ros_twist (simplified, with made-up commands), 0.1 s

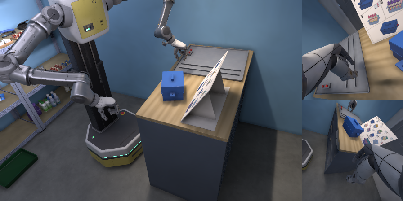R 550 -325 957, 0 0 -100, 34 94 0, 31, tips 13 18 134, 16 83 135, 7 47 80, -11 44 71. L 523 380 946, -2 6 -100, -84 -54 -2, 13, tips 15 -30 134, 16 -72 135, 7 -47 80, -11 -43 71. Base. Camera 1301 -788 1700, -55 56 -62, 77 63 -11

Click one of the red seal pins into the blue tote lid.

right_twist: {linear: {x: 0.000, y: 0.000, z: 0.000}, angular: {x: 0.00, y: 0.00, z: 0.00}}
right_gripper: {position: 0.031}
right_thumb: {thumb_x: 0.000, thumb_y: 0.000, thumb_z: 0.000}
right_index: {index_x: 0.000, index_y: 0.000, index_z: 0.000}
right_middle: {middle_x: 0.000, middle_y: 0.000, middle_z: 0.000}
right_ring: {ring_x: 0.000, ring_y: 0.000, ring_z: 0.000}
left_twist: {linear: {x: -0.076, y: 0.212, z: -0.040}, angular: {x: 0.04, y: 0.03, z: -0.05}}
left_gripper: {position: 0.013}
left_thumb: {thumb_x: 0.000, thumb_y: 0.000, thumb_z: 0.000}
left_index: {index_x: 0.000, index_y: 0.000, index_z: 0.000}
left_middle: {middle_x: 0.000, middle_y: 0.000, middle_z: 0.000}
left_ring: {ring_x: 0.000, ring_y: 0.000, ring_z: 0.000}
cmd_vel: {linear: {x: 0.000, y: 0.000}, angular: {z: 0.00}}
